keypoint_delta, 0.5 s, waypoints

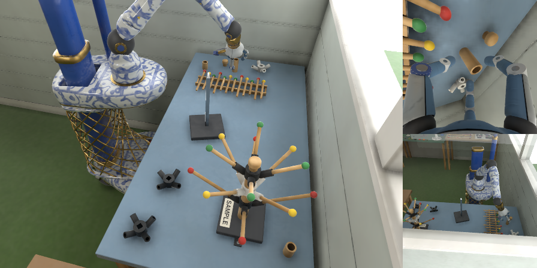R 181 744 1267, 16 86 48, 28 -50 82, 62, tips 0 -39 147, 34 20 147, -34 20 147. Base. Camera 819, 1 71 70, 100 -1 0

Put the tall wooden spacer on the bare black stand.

R501513507501500501501500500t500499500i499500500m501500500 B500500500
